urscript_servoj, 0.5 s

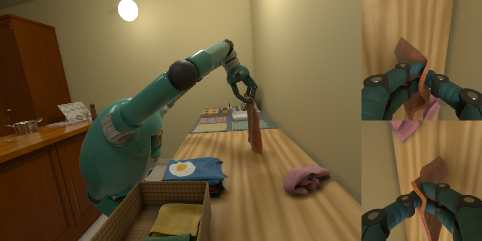R joints 146 45 -76 76 94 -97 -117, 600 -27 1057, 37 0 -93, -93 0 -37, 0, tips 0 -7 146, 12 6 147, -12 5 148. L joints 153 67 -92 90 -77 87 53, 599 162 1049, 37 -1 -93, 93 -1 37, 0, tips 0 9 146, 12 -4 147, -12 -3 147. Torso joints 319. Base. Camera 512 -887 1156, -24 95 -18, 97 22 -12
servoj([2.5450, 0.7886, -1.3223, 1.3329, 1.6472, -1.6919, -2.0356]) # right
rq_move(255) # right
set_thumb([0.000, -0.007, 0.146]) # right
set_index([0.012, 0.006, 0.147]) # right
set_middle([-0.012, 0.005, 0.148]) # right
servoj([2.6651, 1.1677, -1.6081, 1.5633, -1.3411, 1.5221, 0.9337]) # left
rq_move(255) # left
set_thumb([0.000, 0.009, 0.146]) # left
set_index([0.012, -0.004, 0.147]) # left
set_middle([-0.012, -0.003, 0.147]) # left
set_torso([0.319])
set_base([0.000, 0.000, 0.0000])

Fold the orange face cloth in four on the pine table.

set_thumb([0.000, 0.012, 0.137]) # right
set_index([0.012, -0.007, 0.141]) # right
set_middle([-0.012, -0.011, 0.140]) # right
set_thumb([0.000, -0.010, 0.137]) # left
set_index([0.012, 0.010, 0.140]) # left
set_middle([-0.012, 0.010, 0.141]) # left
set_base([0.000, 0.000, 0.0002])
